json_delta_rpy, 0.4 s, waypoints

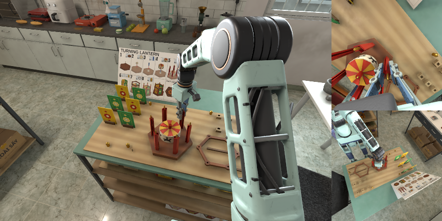R 551 214 143, 0 0 -100, 87 -49 0, 17. Base. Camera -1 155 720, 68 17 -71, 25 -97 0

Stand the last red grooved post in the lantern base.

{"arm": {"position": {"x": 0.0, "y": 0.0, "z": -3.5}, "rotation": {"roll": 0.3, "pitch": -0.1, "yaw": -0.2}, "grip": 0.26}, "base": {"forward": -0.1, "left": -0.2, "turn_left": 0.0}}
